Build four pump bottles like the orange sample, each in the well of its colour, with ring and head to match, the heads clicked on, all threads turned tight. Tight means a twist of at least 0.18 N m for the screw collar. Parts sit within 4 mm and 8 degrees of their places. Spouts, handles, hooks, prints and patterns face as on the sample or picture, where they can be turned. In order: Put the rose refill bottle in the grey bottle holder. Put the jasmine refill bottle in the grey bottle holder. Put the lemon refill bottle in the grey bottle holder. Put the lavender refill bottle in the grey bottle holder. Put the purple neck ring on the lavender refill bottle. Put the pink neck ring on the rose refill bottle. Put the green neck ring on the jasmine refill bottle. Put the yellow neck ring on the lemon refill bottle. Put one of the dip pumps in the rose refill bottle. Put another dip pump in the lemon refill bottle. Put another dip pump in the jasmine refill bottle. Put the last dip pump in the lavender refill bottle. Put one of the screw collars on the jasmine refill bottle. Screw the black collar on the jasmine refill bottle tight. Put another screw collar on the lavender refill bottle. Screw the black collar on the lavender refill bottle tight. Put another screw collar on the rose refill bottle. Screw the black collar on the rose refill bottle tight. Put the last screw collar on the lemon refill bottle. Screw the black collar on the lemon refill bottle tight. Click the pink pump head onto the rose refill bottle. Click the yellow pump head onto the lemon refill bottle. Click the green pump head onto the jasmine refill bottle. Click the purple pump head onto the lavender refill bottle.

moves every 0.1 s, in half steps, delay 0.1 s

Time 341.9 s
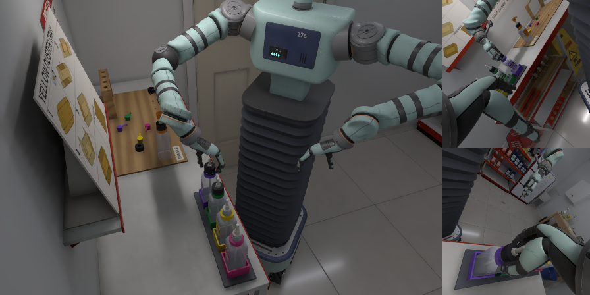C541 R495677431500600500597500476041t513513605i518566606m503566605e457624506 L577675429500600500600500504081t513510603i518411604m503410605e665597434

R501496504500424500500
R501496504500452503500
R501498504500480503500
R498498504
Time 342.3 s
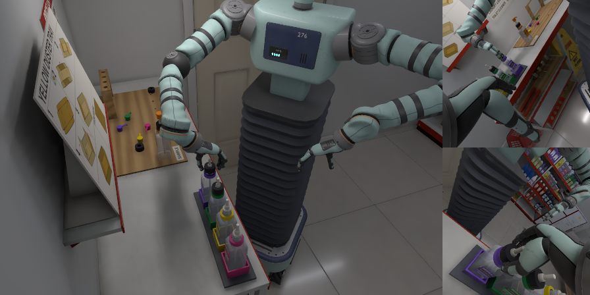C541 R496677431501600499597499524041t513513605i518566606m503566605e467623495 L578675429500600500600500503081t513510603i518411604m503410605e665596434

hold
hold
R500498503500500500500
Rt500504500i500496500m500496500
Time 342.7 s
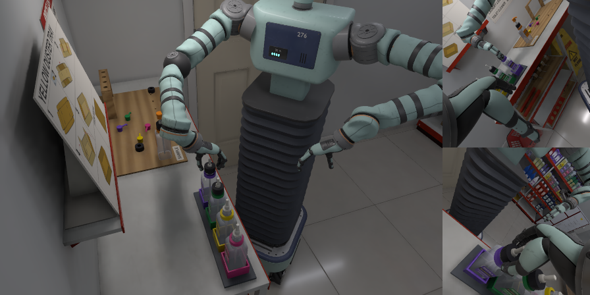C541 R495677431500600499597500524041t513513605i518566606m503566605e468623494 L577675429500600500600500504081t513510603i518411604m503410605e665596434

Rt500506500i500495500m500495500
R498496504500502500500i500494500m500495500
Rt500502500i500497500m500499500
R498496504500502500500t501512497i500491498m500496499
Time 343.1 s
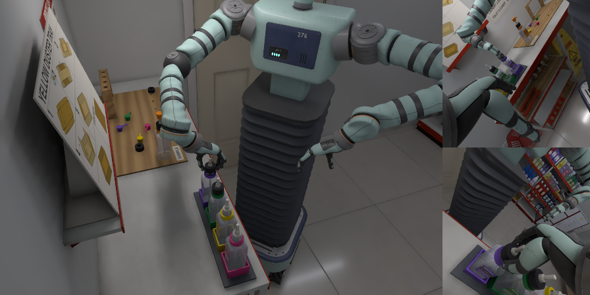C541 R495677431501600500597500524032t513517605i518562606m504561605e468623494 L578675429500600500600500504081t513510603i518411604m503410605e665596434

R500496503500506500500t502521494i500486496m500494498
R500498503500514500500t502519495i500487497
R500498503500534500500t501516496
R500496503500556500500t501514496i499489497m500495499
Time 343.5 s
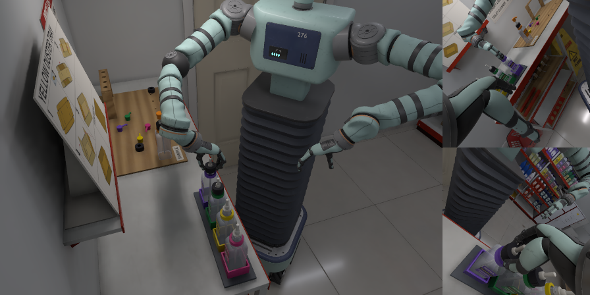C541 R495677431500600500599500514028t512520604i518561605m503560605e466623496 L578675429500600500600500504081t513510603i518411604m503410605e665596434

R498496504500576500500t502513497i499490498m500496499e449500558
R498498504498590501500t503512497i499491498
R498498504497596500500t503510498i499492498m500497499
R500498503499596498500t503509499i499493499m500498500
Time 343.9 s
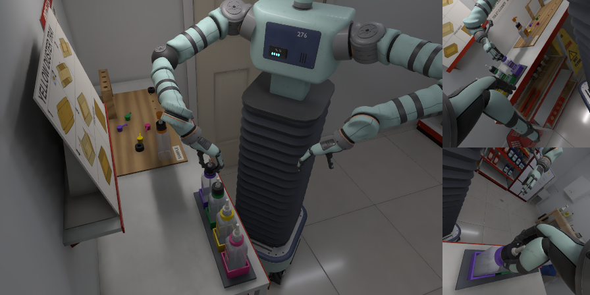C541 R495677431499600500589501455029t512519604i518560605m503560605e456623507 L577675429500600500600500504081t513510603i518411604m503410605e665596434

R500496503499588498500
R498496501499582498500t502509499i499494499
R501498502499578498500t502507499
R501498502500578500500t502505499i499495499m501499500
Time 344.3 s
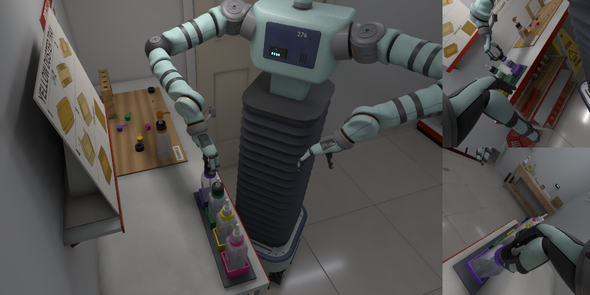C541 R495677431500600500543500410029t512519605i518561606m503560605e450618515 L577675429500600500600500504081t513510603i518411604m503410605e665596434

R498498501500584500500t502504499i500496499
R498498501498590501500t502503500i500497500
R498498501498594501500
R498498501500598500500t501506499i499496499
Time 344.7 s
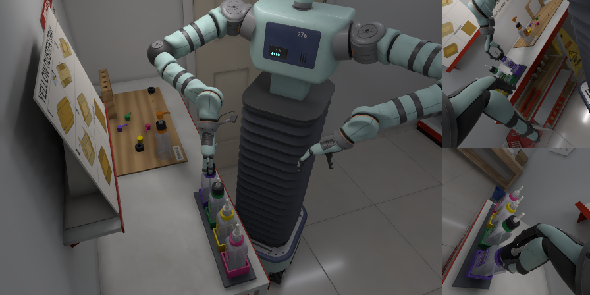C541 R495678431500600500479500402031t513517605i518561606m504560605e452621513 L577675430500600500600500504081t513510603i518411604m503410605e665596434

R500498503501598502500t501505499
R500498503501594502500t501504499i499497499m499500500
R500498503500582503500
R500496503500564503500t501507499i500496500m500499500
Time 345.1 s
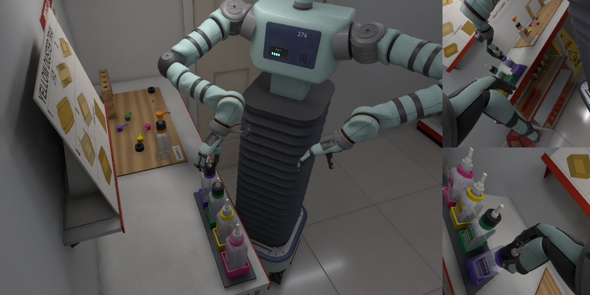C541 R495678431501600500420500440031t513517605i517560605m503560605e461627502 L577675429500600500600500504081t513510603i518411604m503410605e665596434

R498496504501534502500t501510498i500494499m500498499
hold
Rt502508499
Rt502507499i500495499
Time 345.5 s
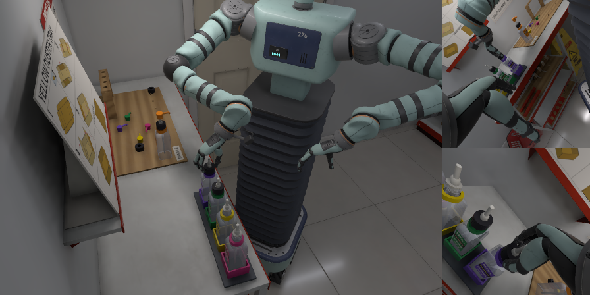C541 R495678431500600500409500459029t512518604i518560606m503560605e467627497 L578675429500600500600500503081t513510603i518411604m503410605e665596434

Rt502506499
Rt501504500i500497500m500499500
Rt500501500i500499500
Rt500499500i500501500m500501500
R500498503500496500500t500499500i500502500m500502500
R500498503500486500500t500498500i500502500m500503500
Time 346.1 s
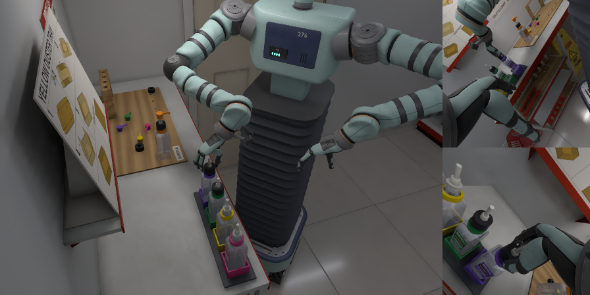C541 R495677431499600500409500459031t513517605i518561606m503560605e467627497 L578675429500600500600500504081t513510603i518411604m503410605e665596434

R498496504500466500500t500498500i500503500m500503500
R498496504500444500500t500496500i500504500m500504500
R498498504499424498500e454492545
R498498501499410498500
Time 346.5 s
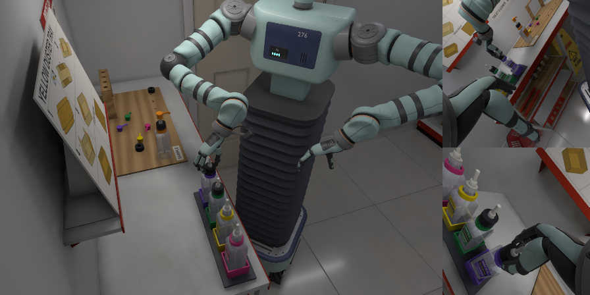C541 R495677431499600501423500437037t512515605i518564606m503564605e462627501 L578675429500600500600500504081t513510603i518411604m503410605e665596434

R500498503500404500500
R500498503500404500500
R500496503500406497500
R498496501500410497500
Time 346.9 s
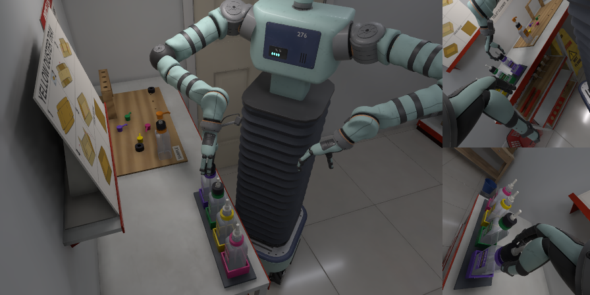C541 R495678431498600500483500402041t512513605i518566606m503566605e453624512 L577675430500600500600500504081t513510603i518411604m503410605e665596434

R500496500499416498500
R501496502500422497500
R501496502500422497500
R498496501500420500500
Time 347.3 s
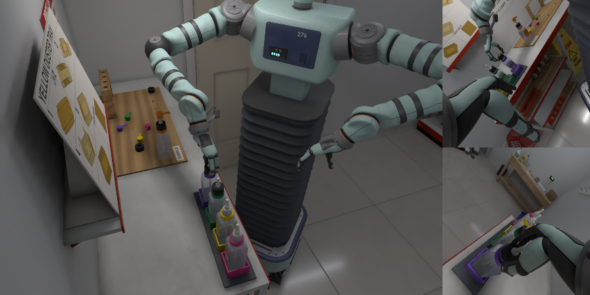C541 R495678431499600500546500411041t512513605i518566606m503566605e450618515 L577675429500600500600500504081t513510603i518411604m503410605e665596434

R500496503500412500500
R503498503500406500500
R503498503499404498500
R503496503502406499500
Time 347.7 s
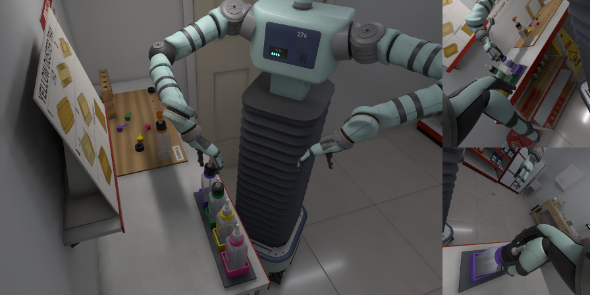C541 R495678431499600500591500458041t512512605i518566606m503566605e455622508 L577675430500600500600500504081t513510603i518411604m503410605e665596434

R503496503500418500500
R501496502498438501500
R500496503500466503500
R500496506501490502500
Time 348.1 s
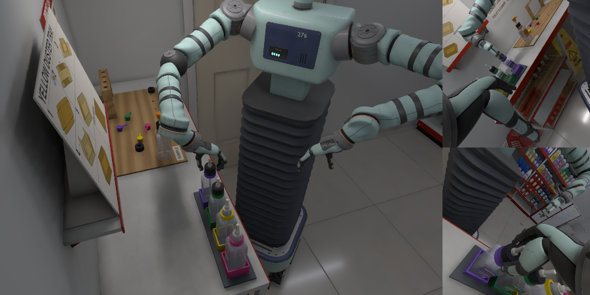C541 R495678431501600499598499518041t512512605i518566606m503566605e466622496 L577675429500600500600500503081t513510603i518411604m503410605e665596434

hold
hold
hold
Rt500503500i500498500m500499500
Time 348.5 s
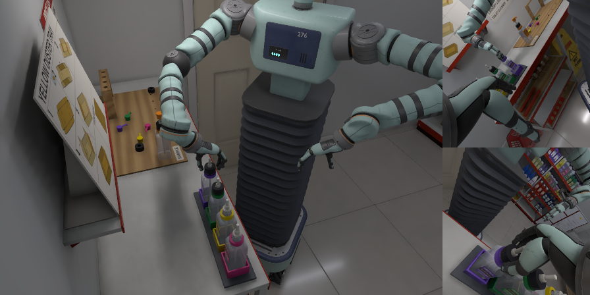C541 R495677432501600500597499523041t512512605i518566606m503566605e467622495 L577675430500600500600500504081t513510603i518411604m503410605e665596434

R500498500t500507500i500494500m500495500
R500498500500502500500t500506500
R501496502500504500500m500495500
R501496504500504500500t501508498i499494498
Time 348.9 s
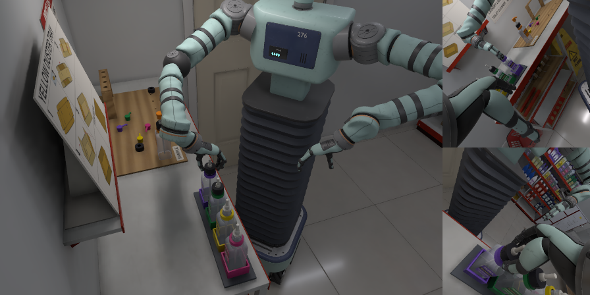C541 R495678431501600500597499522033t512517605i518562606m503562605e467622494 L577675429500600500600500504081t513510603i518411604m503410605e665596434

R498498504500510500500t502517496i499489497m500496499
R498498504498530501500t502519495i499487497
R500498503498552501500t502515497i500489498
R500498503499574498500t502513497e450500555
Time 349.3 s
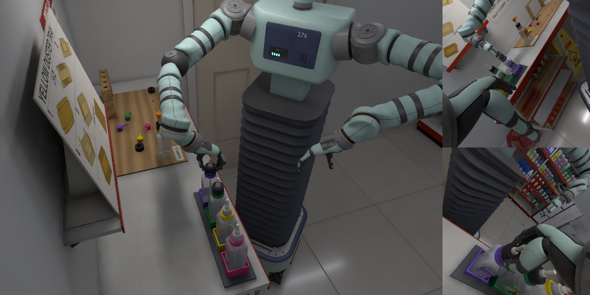C541 R495678431500600500599500510028t512520604i518561605m503560605e465623497 L578675429500600500600500503081t513510603i518411604m503410605e665596434

R497498503499590498500t502510498i499491498
R497498503500596500500t502508499i499493499m500499500
R498498504500596500500t502505499i499494499
R500498503499588498500t502504499i500496499m501500500
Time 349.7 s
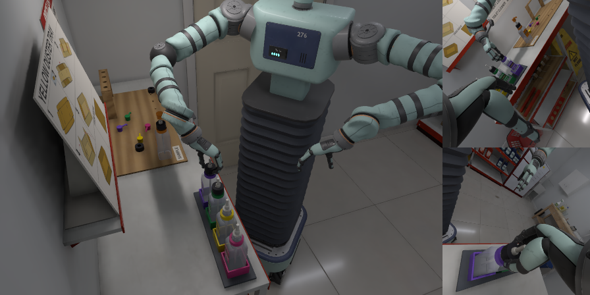C541 R495678431499600500586501448028t512519604i518561605m503560605e454621509 L577675430500600500600500504081t513510603i518411604m503410605e665596434

R501498502499580498500t502504499m500501500
R501498502499576498500t502503500i500497500
R500498503500576500500t502505500i499496500
R498498501500582500500t502509499i499494499m500499500
